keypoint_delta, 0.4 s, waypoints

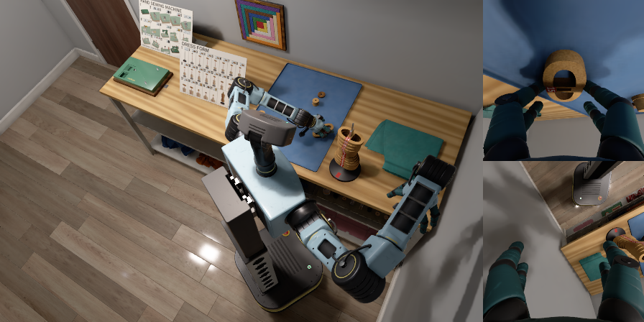R 334 1013 397, 0 100 0, -50 0 87, 112, tips 19 -66 131, 19 66 131, -19 66 131, -19 -66 131. L 180 1474 1030, 53 81 25, -43 0 90, 49, tips 19 34 131, 19 -31 132, -19 -41 131, -19 41 131. Base. Camera 1504, -14 85 51, 99 16 0

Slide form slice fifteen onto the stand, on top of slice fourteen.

R500500500500500499500500499i500500500m500500500 L499477499509499489497499514t501491500i500518496m500500500r500500500 B500501500
